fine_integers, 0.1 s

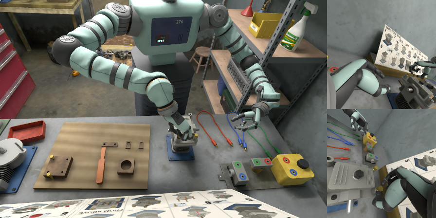R 546 -105 161, -1 -1 -100, 82 57 -1, 10, tips 15 24 91, 14 56 91, 5 38 58. L 541 135 157, -20 -95 -26, -98 21 0, 12, tips 13 -22 104, 13 -56 105, 5 -37 62. Base. Camera 871 -293 678, -65 24 -72, 29 96 6
54584,-10497,16060,-14625,-27777,234,1015,1460,2396,9055,1448,5555,9135,549,3787,5770,54145,13511,15666,12223,-15070,9380,1157,1272,-2233,10416,1288,-5642,10533,549,-3658,6238,0,0,0

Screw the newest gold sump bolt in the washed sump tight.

54805,-10407,16118,-8142,-30325,82,901,1445,2390,9064,1442,5464,9135,549,3681,6175,54147,13523,15660,12222,-15068,9380,1189,1286,-2244,10436,1248,-5599,10510,542,-3665,6256,4,2,-1
